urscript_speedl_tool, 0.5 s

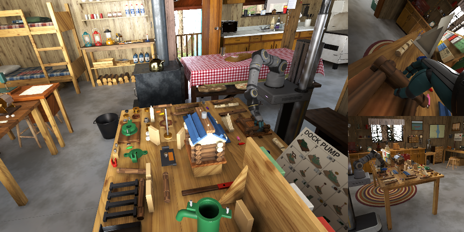R 491 700 1027, 4 100 -1, 11 -1 -99, 42, tips 12 11 105, 18 67 105, 3 65 105. Base. Camera 1545, -3 49 87, 100 6 0

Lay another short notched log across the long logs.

speedl(in_tool([0.002, -0.014, -0.054, 0.00, 0.00, 0.02]), a=5)
rq_move(123)
set_thumb([0.000, 0.002, 0.000])
set_index([0.000, -0.002, 0.000])
set_middle([0.000, 0.000, 0.000])
set_base([0.000, 0.000, 0.000])
